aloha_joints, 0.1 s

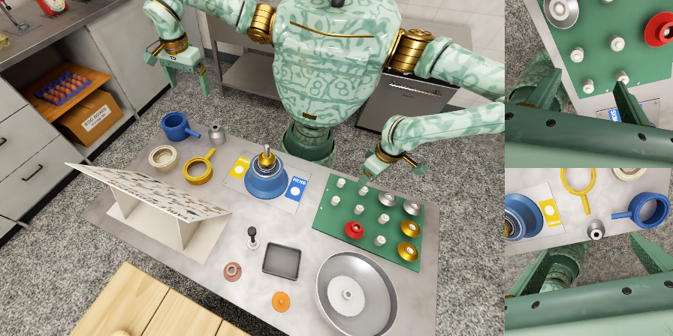R joints 154 60 -127 108 155 -115 79, 440 -332 324, -1 1 -100, 0 -100 -1, 110. L joints 114 63 -113 129 -120 92 -83, 398 264 123, 0 -1 -100, 87 -50 0, 73. Torso joints 262. Base. Camera 901 115 758, -50 -27 -82, -42 90 -4
[1.989, 1.102, -1.978, 2.246, -2.086, 1.598, -1.442, 0.66, 2.692, 1.049, -2.212, 1.885, 2.710, -2.008, 1.375, 1.00, 0.262, 0.000, 0.000, 0.000]

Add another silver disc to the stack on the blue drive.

[1.972, 1.254, -2.037, 2.242, -2.147, 1.574, -1.572, 0.66, 2.692, 1.048, -2.212, 1.885, 2.710, -2.008, 1.375, 1.00, 0.262, 0.000, 0.000, 0.000]
